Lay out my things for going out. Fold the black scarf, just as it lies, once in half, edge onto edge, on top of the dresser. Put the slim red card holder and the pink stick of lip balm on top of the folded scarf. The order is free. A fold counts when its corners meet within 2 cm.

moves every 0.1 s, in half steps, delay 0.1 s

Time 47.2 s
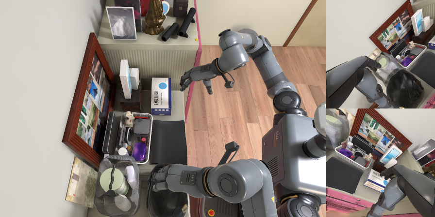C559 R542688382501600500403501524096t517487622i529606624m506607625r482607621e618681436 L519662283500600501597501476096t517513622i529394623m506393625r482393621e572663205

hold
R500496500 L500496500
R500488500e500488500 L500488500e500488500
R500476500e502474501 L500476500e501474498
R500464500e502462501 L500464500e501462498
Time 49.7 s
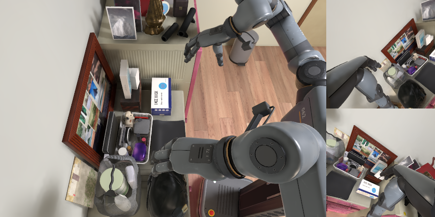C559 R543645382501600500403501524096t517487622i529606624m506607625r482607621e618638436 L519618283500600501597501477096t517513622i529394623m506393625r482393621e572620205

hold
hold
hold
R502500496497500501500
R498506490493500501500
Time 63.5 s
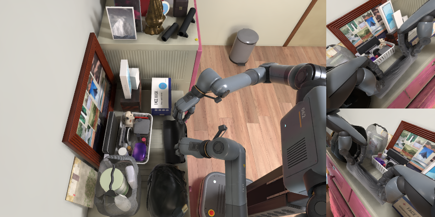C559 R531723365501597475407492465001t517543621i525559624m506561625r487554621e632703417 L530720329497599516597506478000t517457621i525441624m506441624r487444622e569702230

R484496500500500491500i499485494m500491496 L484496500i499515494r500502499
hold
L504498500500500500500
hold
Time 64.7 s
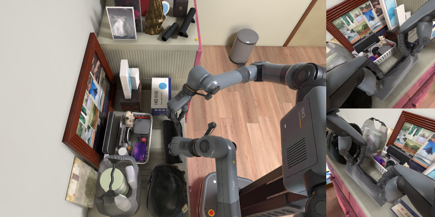C559 R526722365510596475406500465000t517543621i525559624m506560625r487554621e623701417 L526719330507598516597497477000t517457621i525441625m506441624r487445621e566700231

hold
hold
R486498501500498496500 L488500498500498496500
R468498501500494491500 L471500498500494491500
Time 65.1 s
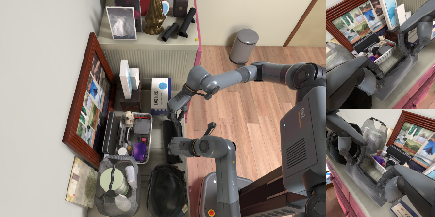C559 R526722365510596475406500465000t517543621i525559624m506560625r487554621e623701417 L525719330507598516597497477000t517457621i525441625m506441624r487445621e566700231

R449498502500492487500 L455500499500492487500
R440502502501492485500 L446506498500492484500
R446518503501494489500 L455524499499494488500
R465536502501496494500 L474540497498496495500
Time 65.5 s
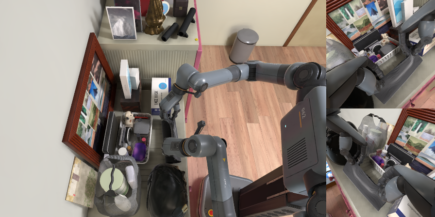C559 R515722365521595476409510459000t517543621i525559624m506560625r487554621e608697414 L516720329516597517598487483000t517457621i525441625m506441624r487445621e563699235

R492542502 L499542497
R511540501500500500500 L517538498500500500500
R520536501 L523532499
R520528501 L518526501
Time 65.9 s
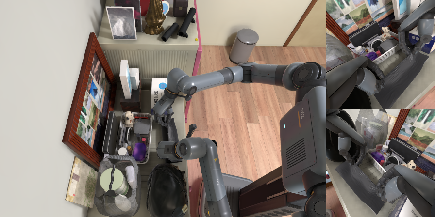C559 R514731365524594476410512458000t517543621i525559624m506560625r487554621e608699413 L516729329518597517597485484000t517457621i525441625m506441624r487445621e565701234

R511516501 L510518498
R502508501
hold
L500500500
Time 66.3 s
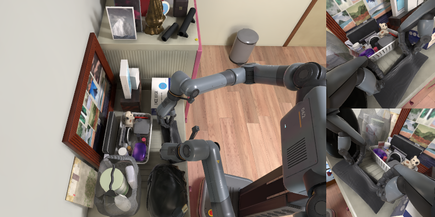C559 R516734365523594476410511458000t517543621i525559624m506560625r487554621e610699413 L518731329518597517598485484000t517457621i525441625m506441624r487445621e567702234

hold
hold
hold
hold
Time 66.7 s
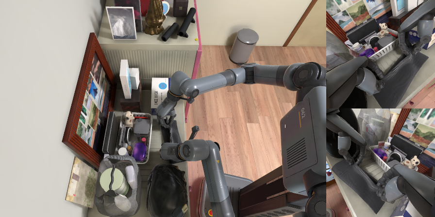C559 R516734365523594476410511458000t517543621i525559624m506560625r487554621e610699413 L518731329518597517598485484000t517457621i525441625m506441624r487445621e566702234

R498500499500494500500 L505500498500494500500
R495498497500486500500 L513498498500486500500
R493496496500482500500 L515496497500482500500e506504501
R493496496500484500500 L515496497500484500500
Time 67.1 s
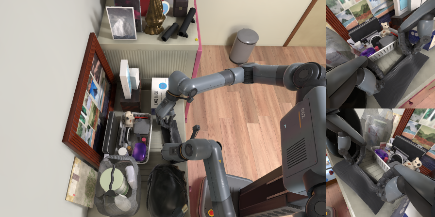C559 R515733365525594478414511451000t517543621i525559624m506560625r487554621e607698413 L519731329516597519599485492000t517457621i525441625m506441624r487445621e567703234

R496498498500490500500 L508498498500490500500
hold
hold
hold
R497502501500506504500 L494502499499504502500
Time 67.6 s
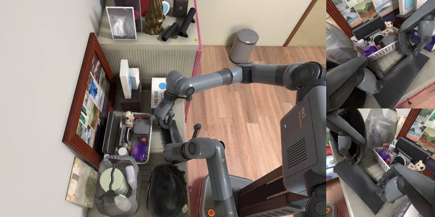C559 R515733364526594479416511447000t517543621i525559624m506560625r487554621e606697412 L520731329516597519599485496000t517457621i525441625m506441624r487445621e568703235

R496502503499512511500t503518492 L487504500500510504500t502485494i499514495
R496500503497510519500t502512495i499489496m500493497r500501500 L487502500499510511500t502487495i499512496m500506498
R496498503497504526500t501499500i500497499m500498499r500505500 L489500499497506519500t502489496
R496498503498502529500t500489502i500504500m500503499r499509500 L494498499497504528500t501494498i499509497m500503499r500499500
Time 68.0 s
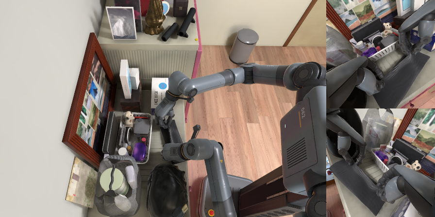C559 R513733364515596476412502452001t517542621i525559625m506560625r487554621e612700413 L518731329511598518599490491000t517457621i525440625m506441624r487445621e568702233

R498498504496500529500i500502500m500501499r499506500 L496498500496502532500t500503501i500503499m500500499r500496500
R497498501495500531500t499485502i501507500m500506500r499508500 L497498501495500534500t500513502i500495500m500494500r499490500
R496496498495500531500t500494501i500503500m500502500r500503500 L496496503495500534500t500510502i500498500m500498500r500495499
R498490499497500528500t500493500i501506500m500506500r499506500 L496494503496500532500t500514501i501492500m500493500r499493500
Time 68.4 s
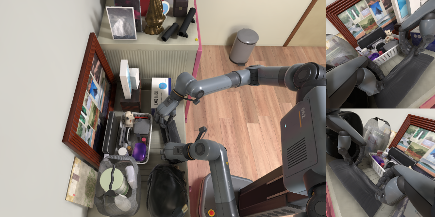C559 R512733365493596474414481453019t517529624i525564625m506564624r486564621e621704413 L516731329488598514599514490010t517465623i525439625m506438624r486438621e569703232

R500482500497500523500t500499500i500502500m500502500r500503500 L497486501498500529500t500505501i500498500m500498500r500498500
R502470501498500517500t500497500i500504500m500504500r500505500 L502472501498500521500t500507500i501494500m500494500r499494500e493494496
R503464499499500511500 L504460500500500513500t500501500i500498500m500498500r500498500e487490500
R503464499500500509500t500497500m500503500 L504458502500500509500t500503500i500496500m500496500r500496500
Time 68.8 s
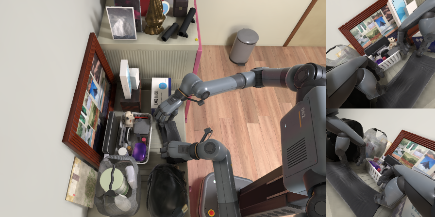C559 R511728365478593472418467453026t517526624i525568625m506568624r485569621e625705413 L515726329470595512594532490024t517474624i525433625m506433625r486433621e568702232

R503470499499500506500t500498500i500501500 L503468499499500506500
R503482499 L502480501
Lr500499500
R500500500500500500500
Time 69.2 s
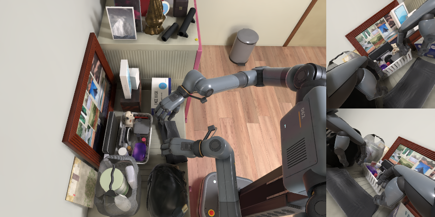C559 R512722365475592471419464453030t517524624i526570625m506570624r485570621e626705414 L516720329466593511593535490029t517476624i526430625m506430625r485430621e567702232

hold
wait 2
R503500499 L502500501
L502498501
R502500501
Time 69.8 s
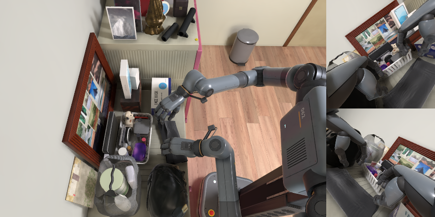C559 R512723365475592471419464453030t517524624i526570625m506570624r485570621e626705414 L516720329466593511593535490029t517476624i526430625m506430625r485430621e567702232

hold
hold
hold
R508502502501504498500t500501500r500497500 L512506495499502502500
R513506505501508494500t501507499i500497500m500499500r500495500 L524512493499504502500
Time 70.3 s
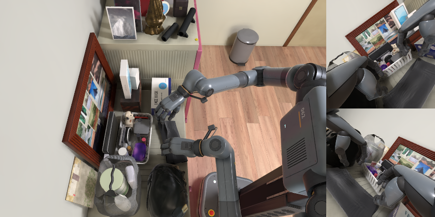C559 R512723365475593472419464454030t517524624i526570625m506570624r485569621e627705414 L516720329466593511593535489029t517476624i526430625m506430625r485430621e568702232

R518508505500510491500t500503500i500498500m500498500r500497500 L533516488501504503500
R518508505500512491500t500507500i499493500m500493500r501494500 L536518488500504504500
R517510507500512491500t500506500i499492500m500492500r500497500 L533522488
R517514507500510491500t501506499i500496499m500499500r500496500 L528524490499504502500
